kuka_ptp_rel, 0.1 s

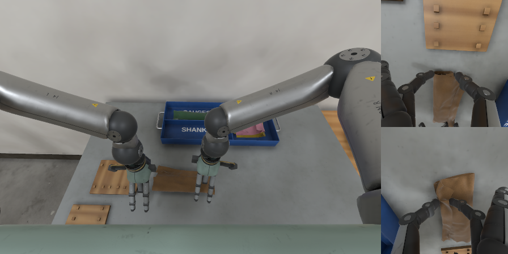R joints 91 20 -116 123 -64 -13 16, 352 -54 39, -1 7 -100, -99 11 1, 17, tips 0 -19 144, 23 99 132, 0 16 146, -23 100 132. L joints 95 36 -121 135 -66 -16 1, 323 167 53, -2 0 -100, 100 -5 -2, 41, tips 0 30 145, 23 -103 129, 0 -28 147, -23 -103 129. Torso joints 814. Base. Head 0 54. Camera 128 1 670, 58 0 -81, 0 -100 0

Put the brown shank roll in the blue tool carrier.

R: PTP_REL {A1 0.07, A2 -0.03, A3 0.05, A4 -0.17, A5 0.00, A6 0.17, A7 -0.12}
R: GRIP(13.5)
R: SET_thumb({thumb_x 0.0, thumb_y 1.3, thumb_z -0.9})
R: SET_middle({middle_x 0.0, middle_y -3.5, middle_z -1.6})
